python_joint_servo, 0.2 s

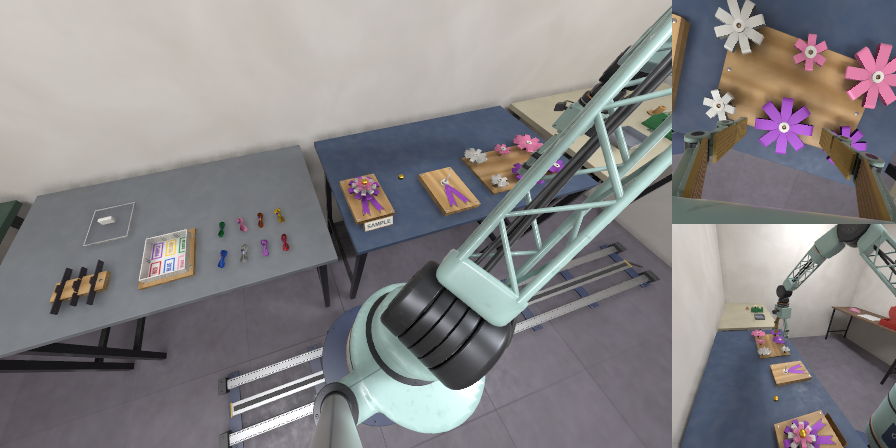R joints 72 47 89 0 45 -74, 299 -821 73, 0 0 -100, 4 -100 0, 138. Torso joints 83. Base. Camera 43 179 689, 49 -24 -84, -44 -90 0
arm.servo_j([1.255, 0.812, 1.553, 0.001, 0.777, -1.290])
arm.gripper.move(0.138)
torso.move(0.083)
base.move(0.000, 0.000, 0.000)

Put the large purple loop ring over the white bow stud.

arm.servo_j([1.255, 0.826, 1.556, -0.001, 0.758, -1.289])
